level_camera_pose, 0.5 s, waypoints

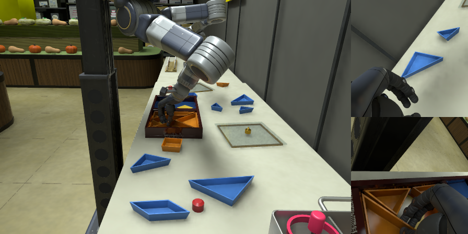R -34 412 987, 2 100 -1, -69 2 73, 2, tips 15 37 124, 23 54 125, 6 54 125, -10 43 56, -22 42 50. L 205 269 1484, -3 100 1, -91 -4 40, 14, tips 15 -32 125, 24 -61 126, 6 -62 125, -10 -40 66, -22 -39 60. Base. Camera 445, 0 36 93, 100 -1 0
R492603497502600499431502573002t500500500i500500500m500500500r500500500l500500500 L551567621497600501409496540014t500500500i500500500m500500500r500500500l500500500 B500500500

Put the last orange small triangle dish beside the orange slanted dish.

R492599497502600499431502573014t500495500i500506500m500506500r500498507l501498506 L564578650510599501401510495015i500499500
